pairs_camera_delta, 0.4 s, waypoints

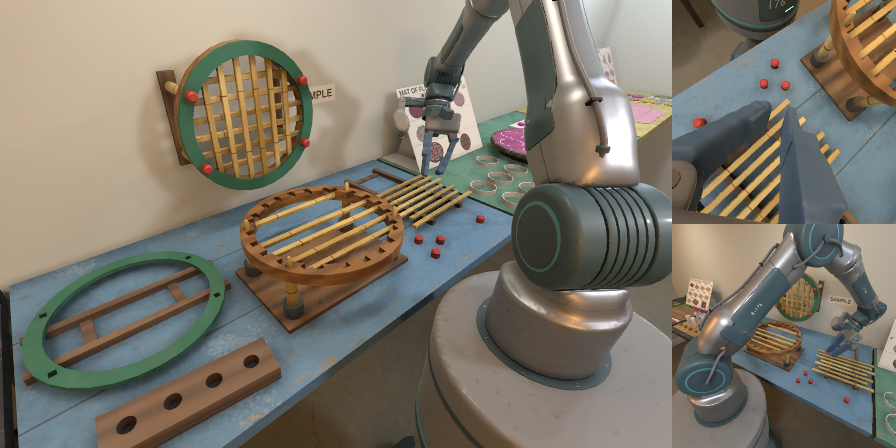R 237 -134 883, -13 99 5, -97 -13 20, 18. Base. Camera 516, 0 -84 -54

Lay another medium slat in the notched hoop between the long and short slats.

position x=+51 y=+3 z=+48 rotation rx=-0.2 ry=+23.1 rz=+14.2 | base forward=+0 left=+0 turn_left=+0.0
